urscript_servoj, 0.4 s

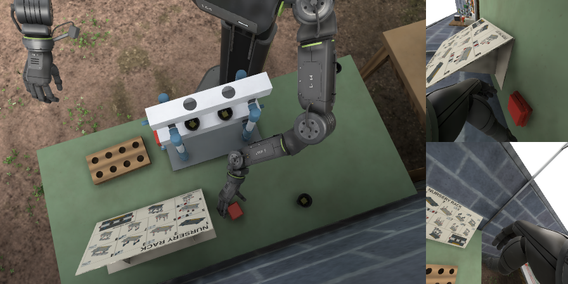R joints 96 74 -85 112 77 -51 25, 553 -280 479, 24 9 -97, 91 33 26, 24, tips 13 21 104, 18 57 105, 3 58 105, -10 58 102, -23 60 92. L joints 57 35 -113 74 -12 -53 65, 571 270 56, 39 63 -67, -85 52 0, 81, tips 12 9 104, 18 -87 105, 3 -88 106, -11 -88 102, -23 -87 86. Torso joints 858. Base. Camera 647 228 1215, -22 -12 -97, -46 89 0
servoj([1.6817, 1.2900, -1.4782, 1.9619, 1.3372, -0.8870, 0.4283]) # right
rq_move(180) # right
set_thumb([0.013, 0.021, 0.104]) # right
set_index([0.018, 0.057, 0.105]) # right
set_middle([0.003, 0.058, 0.105]) # right
set_ring([-0.010, 0.058, 0.102]) # right
set_little([-0.023, 0.060, 0.092]) # right
servoj([0.9917, 0.6022, -1.9779, 1.2918, -0.2081, -0.9243, 1.1290]) # left
rq_move(0) # left
set_thumb([0.012, 0.009, 0.104]) # left
set_index([0.018, -0.087, 0.105]) # left
set_middle([0.003, -0.088, 0.106]) # left
set_ring([-0.011, -0.088, 0.102]) # left
set_little([-0.023, -0.087, 0.086]) # left
set_torso([0.858])
set_base([0.000, 0.000, 0.0000])

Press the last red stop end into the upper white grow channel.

set_middle([0.003, 0.057, 0.105]) # right
set_ring([-0.011, 0.059, 0.102]) # right
servoj([0.9692, 0.5807, -1.9803, 1.2382, -0.2381, -0.8908, 1.1482]) # left
set_middle([0.003, -0.087, 0.105]) # left
set_ring([-0.010, -0.088, 0.102]) # left
set_little([-0.023, -0.087, 0.087]) # left
set_base([0.000, 0.000, 0.0001])
